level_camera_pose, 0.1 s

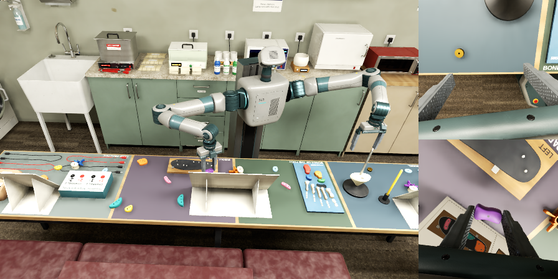R 14 1088 1132, -1 100 -1, 88 1 47, 52. L 908 1012 1254, 0 100 0, -99 0 -10, 128. Base. Camera 1178, 1 61 79, 100 -2 0
R503772533499600499588501547052 L727753563500600500401500490128 B500500500

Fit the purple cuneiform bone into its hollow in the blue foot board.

R521771534500600500571500570042
